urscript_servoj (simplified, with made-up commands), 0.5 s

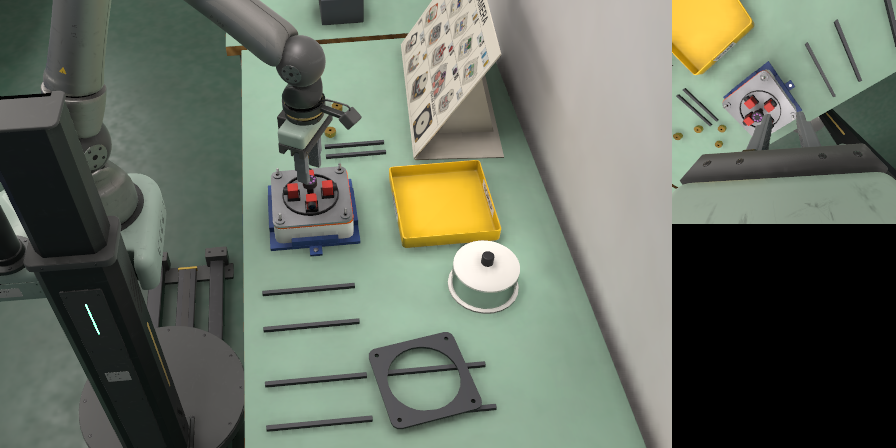R joints 47 15 -60 117 16 55 4, -31 -404 1000, -1 -1 -100, -87 49 0, 35. Torso joints 483. Base. Camera -1003 -397 1912, 67 -3 -74, -8 -100 -3
servoj([0.8187, 0.2689, -1.0518, 2.0473, 0.2794, 0.9681, 0.0695])
rq_move(174)
set_torso([0.483])
set_base([0.000, 0.000, 0.0000])

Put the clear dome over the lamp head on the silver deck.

servoj([0.8170, 0.2676, -1.0519, 2.0478, 0.2785, 0.9684, 0.0711])
set_base([-0.134, -0.001, 0.0000])
